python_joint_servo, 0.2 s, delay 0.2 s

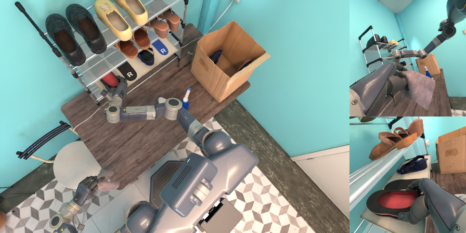R joints 0 71 -66 59 -6 -99 155, 711 -98 350, 86 -2 -50, -3 -100 -1, 66, tips 15 8 124, 21 87 125, 4 90 125, -13 90 122, -28 85 110. L joints 94 80 -110 83 -11 86 88, 343 289 295, -6 -78 -62, -36 60 -71, 0, tips 18 -66 116, 21 -82 126, 5 -39 121, -12 -57 120, -27 -61 109. Torso joints 619. Base. Camera 120 69 1467, 18 -24 -95, -69 -72 5
right.servo_j([-0.003, 1.239, -1.150, 1.035, -0.105, -1.726, 2.699])
right.gripper.move(0.066)
right.move_thumb(0.015, 0.008, 0.124)
right.move_index(0.021, 0.087, 0.125)
right.move_middle(0.004, 0.090, 0.125)
right.move_ring(-0.013, 0.090, 0.122)
right.move_little(-0.028, 0.085, 0.110)
left.servo_j([1.633, 1.395, -1.919, 1.456, -0.192, 1.497, 1.537])
left.gripper.move(0.000)
left.move_thumb(0.018, -0.066, 0.116)
left.move_index(0.021, -0.082, 0.126)
left.move_middle(0.005, -0.039, 0.121)
left.move_ring(-0.012, -0.057, 0.120)
left.move_little(-0.027, -0.061, 0.109)
torso.move(0.619)
base.move(0.000, 0.000, 0.000)

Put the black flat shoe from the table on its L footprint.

right.servo_j([-0.036, 1.239, -1.144, 0.957, -0.109, -1.691, 2.716])
right.gripper.move(0.051)
right.move_thumb(0.016, 0.033, 0.120)
right.move_index(0.020, 0.073, 0.124)
right.move_middle(0.004, 0.083, 0.125)
right.move_ring(-0.012, 0.086, 0.122)
left.move_thumb(0.017, -0.064, 0.117)
left.move_index(0.021, -0.080, 0.126)
left.move_middle(0.005, -0.040, 0.122)
left.move_ring(-0.012, -0.058, 0.121)
